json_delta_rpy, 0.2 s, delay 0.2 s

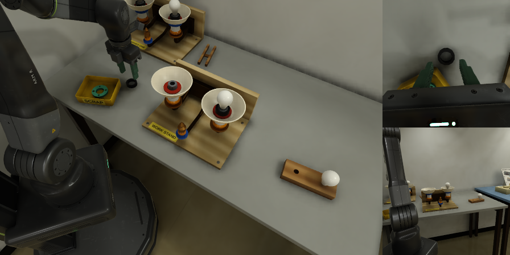R 326 306 61, 0 0 -100, 64 -77 0, 51. Camera 320 -379 661, 20 53 -83, 95 -32 2

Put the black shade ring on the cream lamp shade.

{"arm": {"position": {"x": -0.7, "y": 0.2, "z": -18.6}, "rotation": {"roll": 0.0, "pitch": 0.0, "yaw": -0.5}}}
